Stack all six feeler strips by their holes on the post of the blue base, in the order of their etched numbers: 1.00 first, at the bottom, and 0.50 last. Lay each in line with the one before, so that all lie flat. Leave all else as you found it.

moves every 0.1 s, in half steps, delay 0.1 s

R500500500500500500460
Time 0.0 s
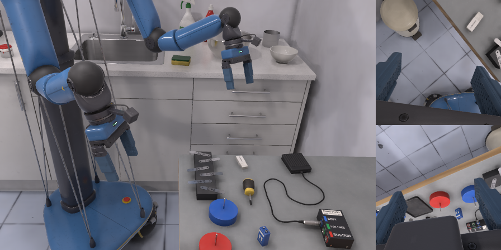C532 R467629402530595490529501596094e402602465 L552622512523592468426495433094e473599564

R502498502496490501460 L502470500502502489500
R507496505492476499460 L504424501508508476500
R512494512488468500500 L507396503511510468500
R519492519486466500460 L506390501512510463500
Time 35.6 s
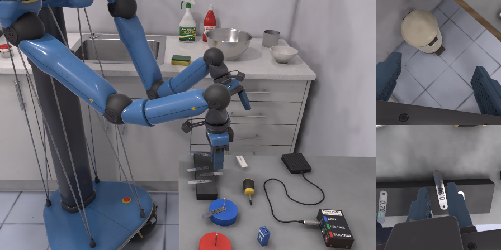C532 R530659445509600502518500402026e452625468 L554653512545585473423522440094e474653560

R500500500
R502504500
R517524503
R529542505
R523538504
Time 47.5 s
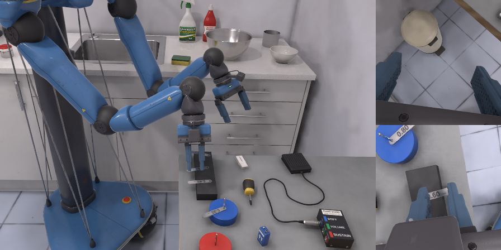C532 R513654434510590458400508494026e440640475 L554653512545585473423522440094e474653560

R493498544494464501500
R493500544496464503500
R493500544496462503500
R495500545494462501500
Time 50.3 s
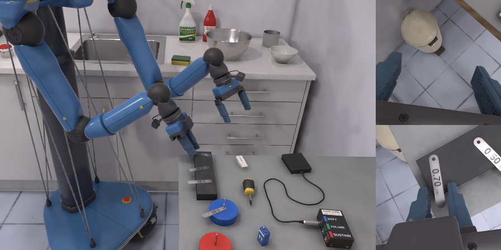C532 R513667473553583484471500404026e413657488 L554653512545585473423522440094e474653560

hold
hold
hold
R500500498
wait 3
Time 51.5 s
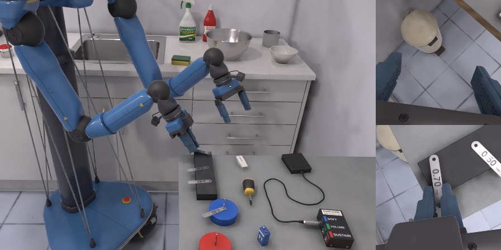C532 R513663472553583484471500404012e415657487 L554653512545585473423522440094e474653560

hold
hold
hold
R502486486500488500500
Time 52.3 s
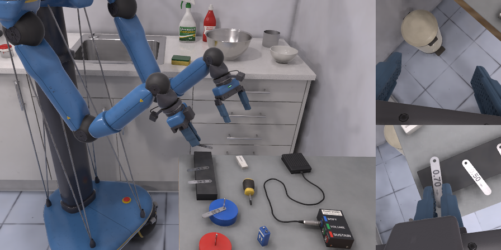C532 R515653463554584493487500401012e422653479 L554653513545585473423522440094e474653560

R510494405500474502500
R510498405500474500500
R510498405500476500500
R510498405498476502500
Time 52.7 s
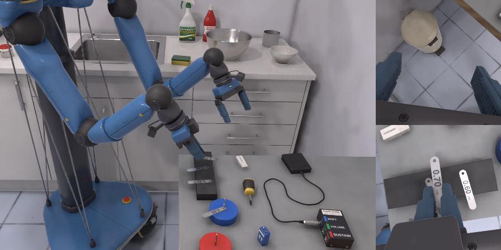C532 R517653442554584504507501400012e427647466 L554653512545585473423522440094e474653560

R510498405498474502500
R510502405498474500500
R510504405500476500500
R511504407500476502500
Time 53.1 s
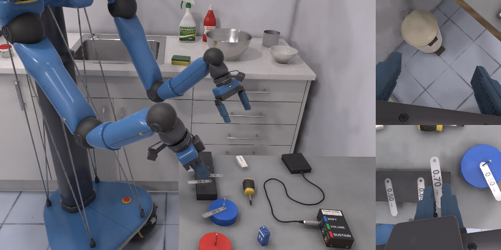C532 R520653421551585514527500404012e433637452 L554653512545585473423522440094e474653560

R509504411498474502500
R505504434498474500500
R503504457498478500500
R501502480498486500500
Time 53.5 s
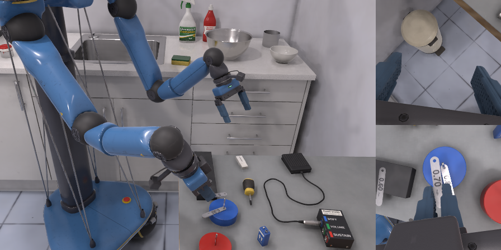C532 R522654405547585523543501410012e436626442 L554653512545585473423522440094e474653560

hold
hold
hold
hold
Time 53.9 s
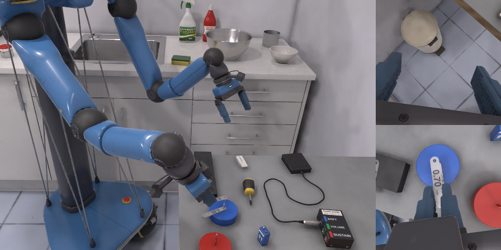C532 R522654402545586525548500413012e438623440 L554653512545585473423522440094e474653560

R500492500502500498500
R500486500503500493500
R498494500505500491500
R498508502507500491500
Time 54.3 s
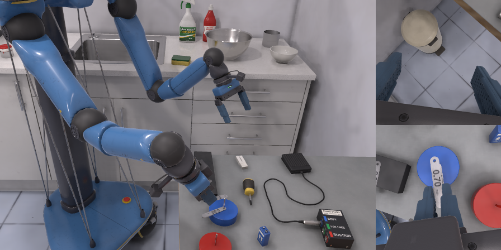C532 R522653402547584526548500413012e437623439 L554653512545585473423522440094e474653560

R500508500
hold
hold
hold
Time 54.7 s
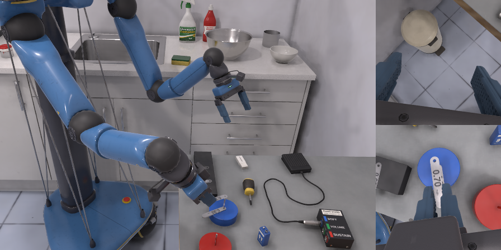C532 R522654402550582528548500413012e436624439 L554653512545585473423522440094e474653560

hold
R500502500
R500506500
R500506500
R500506500
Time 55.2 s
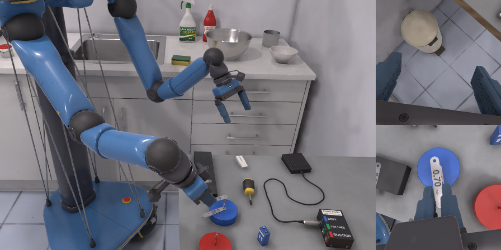C532 R522655402550582528548500413012e436624439 L554653512545585473423522440094e474653560

R500506500
R500506500
R500508500
R498510500
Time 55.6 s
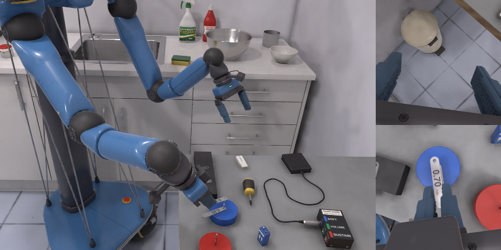C532 R522656402550582528548501413012e435625439 L554653512545585473423522440094e474653560

hold
hold
hold
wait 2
R500498502
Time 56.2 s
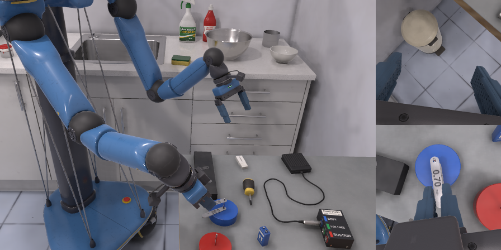C532 R522657402550582528548500412012e435625439 L554653512545585473423522440094e474653560

hold
hold
R500510500
R500522500
R498528500
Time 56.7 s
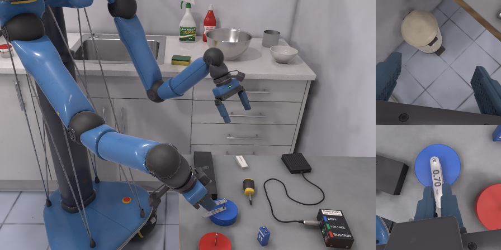C532 R522659402550582528548500413012e435625440 L554653512545585473423522440094e474653560

R498526500
R500518500
R500510500500500498514
R500504500
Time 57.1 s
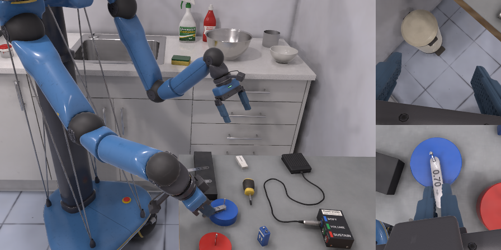C532 R522664403551581528549500413012e434627440 L554653512545585473423522440094e474653560

hold
hold
hold
hold
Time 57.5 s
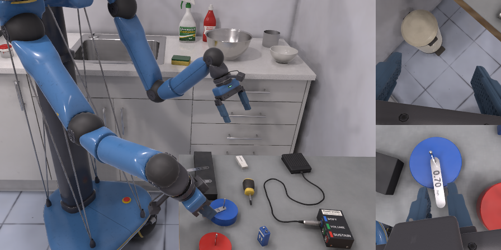C532 R522664402551581528548500413026e434627440 L554653512545585473423522440094e474653560

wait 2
R498474502
R497452509500502502500
R487450531498510502500
R475462555498520502500
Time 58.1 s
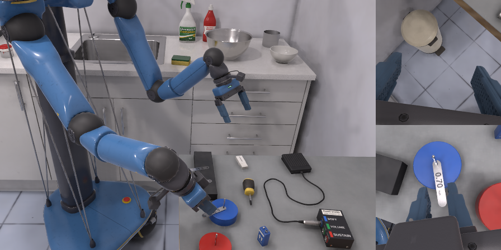C532 R522659403551582528548500412026e434627440 L554653512545585473423522440094e474653560

R466482575500524502500
R462498587500524500500
R459512592500522500500
R460522588500522500500
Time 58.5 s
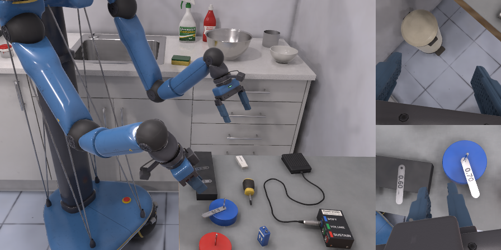C532 R515654418554582518533500405026e427641453 L554653512545585473423522440094e474653560

R469522570502524500500
R480518548502522500500
R490510524502512500500
R495504507
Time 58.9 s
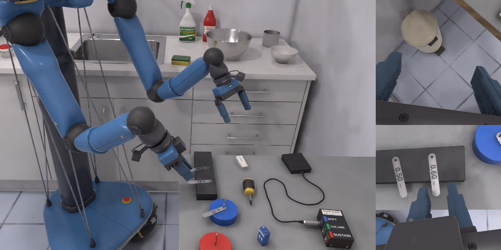C532 R508658433557582509516500401026e418652466 L554653512545585473423522440094e474653560

R500500498500500500500
R500500500
R502502502
R512520502
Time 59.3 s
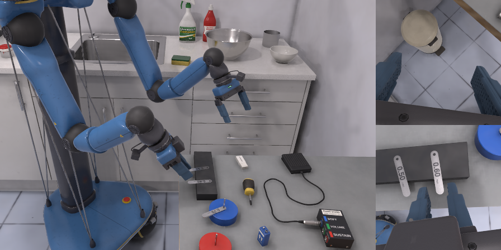C532 R508659434557582508514500401026e417652467 L554653512545585473423522440094e474653560

R523536502
R523534502
R517522503
R511512502
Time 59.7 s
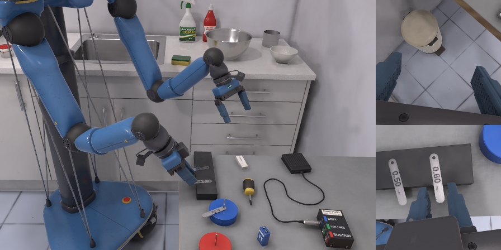C532 R511665434557582508514500401026e418652467 L554653512545585473423522440094e474653560

R504506501
hold
R500500500
R500500500500500500474
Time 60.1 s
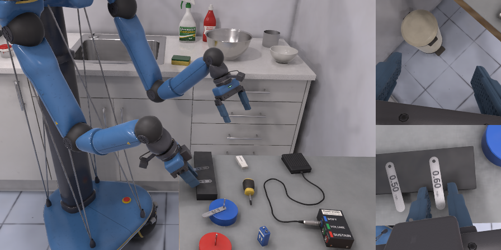C532 R513667435557582508514500401026e418652468 L554653512545585473423522440094e474653560

hold
hold
hold
hold
hold
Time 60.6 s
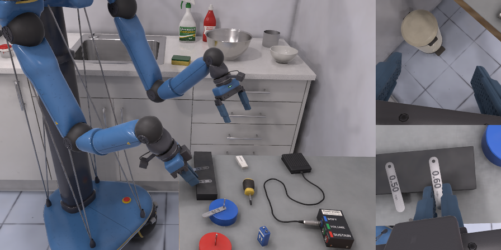C532 R513667435557582508514500401012e418652468 L554653512545585473423522440094e474653560

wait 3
R500492500
R500482500
R500462500
R500450500
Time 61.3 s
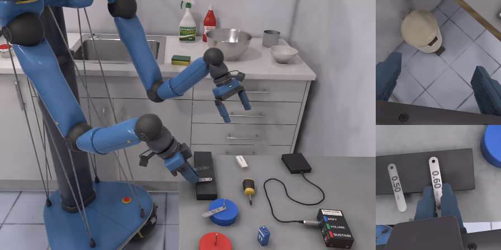C532 R513664435557582508514500401012e418652467 L554653512545585473423522440094e474653560

R498464500
hold
hold
hold
hold
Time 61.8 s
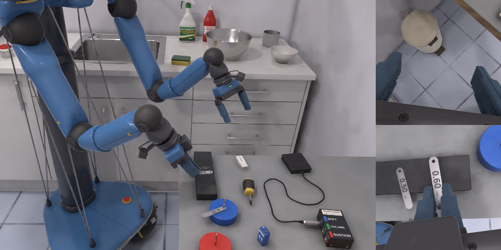C532 R513658435557582508514500401012e421650466 L554653512545585473423522440094e474653560

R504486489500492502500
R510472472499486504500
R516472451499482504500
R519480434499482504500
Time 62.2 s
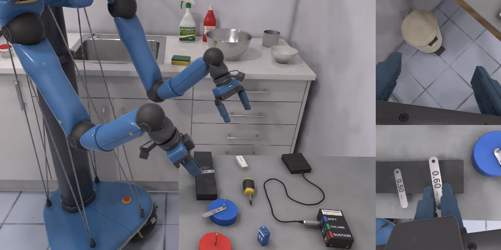C532 R515654429554583513523500403012e426645460 L554653513545585473423522440094e474653560

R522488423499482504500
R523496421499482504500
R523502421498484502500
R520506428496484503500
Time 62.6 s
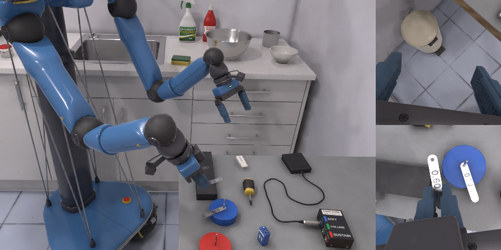C532 R520653412549585520536501407012e434633447 L554653512545585473423522440094e474653560

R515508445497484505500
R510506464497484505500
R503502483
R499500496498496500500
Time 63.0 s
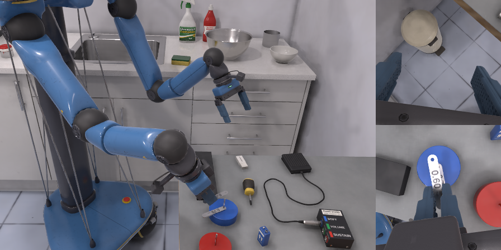C532 R523654403544587523546500411012e438624441 L554653512545585473423522440094e474653560

hold
hold
R500502500495502509500
R500502500491500518500
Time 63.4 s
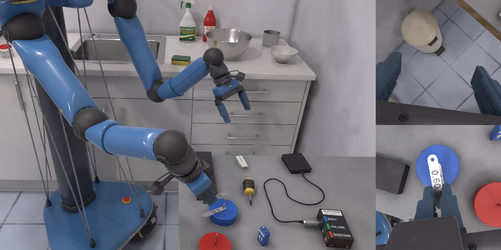C532 R522655403542588522546500411012e439622441 L554653512545585473423522440094e474653560

R500502502488500522500
R500500500488500522500
hold
R500498500499500504500
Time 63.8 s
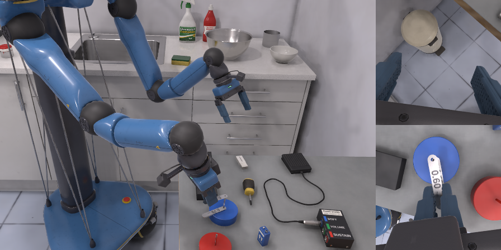C532 R523655403529594515547500412012e444617442 L554653512545585473423522440094e474653560

hold
hold
R500502500
R500506500
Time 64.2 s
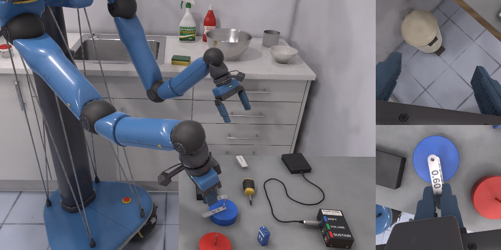C532 R522655403529595515547500412012e444617442 L554653512545585473423522440094e474653560

R500508500
R500506500
R500506500
R500506500
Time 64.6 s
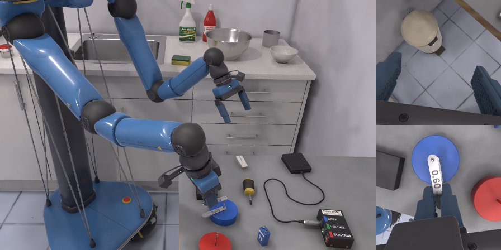C532 R523657403529595515547500412012e444617442 L554653512545585473423522440094e474653560

R498508500
R498508500
R500506500
hold
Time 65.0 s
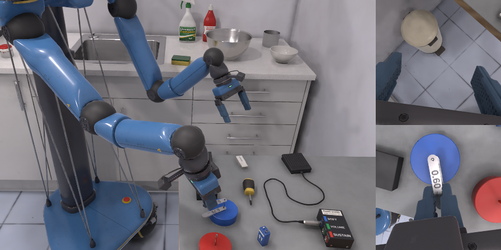C532 R523659403529595515547500412012e443618442 L554653512545585473423522440094e474653560

hold
hold
R500510500
R500522500
R498526500
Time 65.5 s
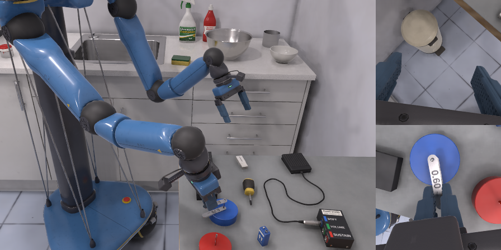C532 R523659403529595515547500412012e443618442 L554653512545585473423522440094e474653560

R498524500
R500516500
R500510500500500500514
hold
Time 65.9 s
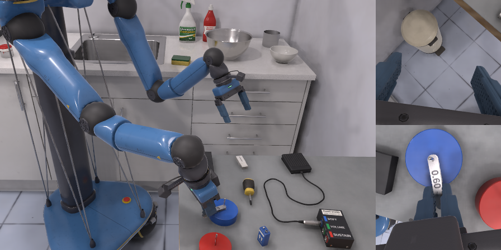C532 R523665403529595516547500412012e443619442 L554653512545585473423522440094e474653560

hold
hold
hold
hold
hold
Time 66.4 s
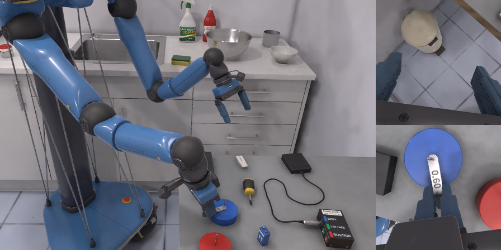C532 R523665403529595516547500412012e443619442 L554653512545585473423522440094e474653560

hold
hold
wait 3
R498474502
R497450509500500498500
